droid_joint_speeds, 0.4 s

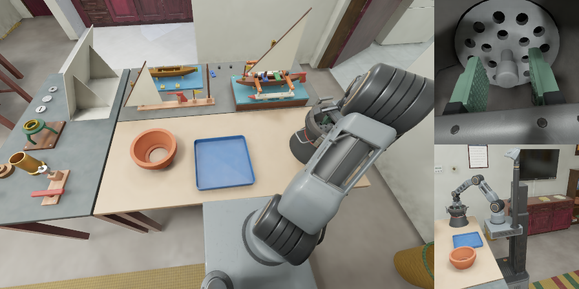R joints 43 35 92 0 54 37, 427 -347 165, 0 0 -100, 98 18 0, 45. Torso joints 483. Base. Head -5 57. Camera 10 151 739, 54 -4 -84, -8 -100 -1

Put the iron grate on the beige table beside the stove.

[0.00, 0.00, -0.01, 0.00, 0.00, 0.00, 0.93, 0.000, 0.000, 0.000, 0.000, 0.00, 0.00]
